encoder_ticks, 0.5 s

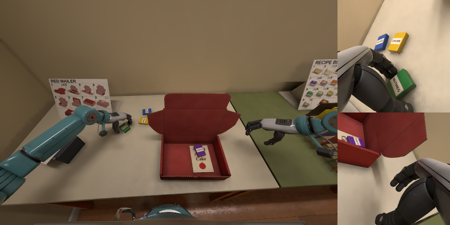R joints -10 70 11 110 96 -59 -43, 398 -381 118, 4 5 -100, 64 77 7, 59, tips 15 10 124, 21 84 125, 4 84 125. L joints 37 45 -41 92 59 -53 -13, 523 252 16, 3 2 -100, -77 64 -1, 64, tips 15 -7 125, 21 -86 126, 4 -86 125. Torso joints 332. Base. Head 0 48. Camera 138 0 566, 67 0 -74, 0 -100 0
1936,2842,2177,3297,3140,1376,1563,59,15,10,124,21,84,125,4,84,125,2468,2562,1577,3090,2716,1447,1897,64,15,-7,125,21,-86,126,4,-86,125,332,0,0,2048,2047,2594

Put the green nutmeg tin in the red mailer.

1937,2842,2175,3297,3140,1376,1563,60,15,9,124,21,84,125,4,84,125,2468,2560,1576,3087,2715,1449,1896,41,15,-18,125,21,-74,126,4,-73,125,332,0,0,2048,2046,2595
